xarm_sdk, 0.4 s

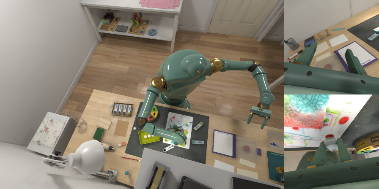R 401 -212 818, -61 9 -79, -14 -99 0, 27. L 616 288 989, 62 -75 -26, -74 -44 -50, 69. Base. Camera 665 -459 2060, -46 7 -89, 32 94 -9
right.set_servo_cartesian([400.7, -212.4, 818.2, -179.9, 38.0, -8.1])
right.set_gripper_position(210)
left.set_servo_cartesian([615.9, 287.8, 989.0, -117.0, -55.7, -117.6])
left.set_gripper_position(532)
base.move(0.0, 0.0, 0.0)

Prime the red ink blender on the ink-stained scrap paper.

right.set_servo_cartesian([430.5, -261.1, 840.8, -179.4, 44.1, -38.1])
right.set_gripper_position(1)
left.set_servo_cartesian([598.2, 183.3, 961.8, -134.2, -51.2, -116.8])
left.set_gripper_position(339)
